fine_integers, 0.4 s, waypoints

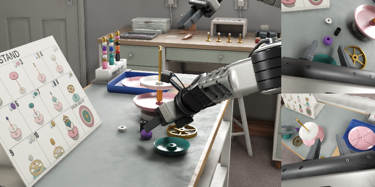R 505 -296 270, 64 42 -64, 55 -83 0, 42. L 530 109 56, 63 -44 -64, -57 -82 0, 56. Base. Camera 352 1195 484, 19 -94 -30, -98 -20 0
50501,-29576,27046,-25342,-7615,-11823,4188,52958,10945,5587,25141,-7880,11754,5613,0,0,0

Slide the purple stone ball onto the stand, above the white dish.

50509,-29610,27012,-25345,-7609,-11819,4188,55976,8850,1957,25150,-7885,11757,5613,-16,0,0
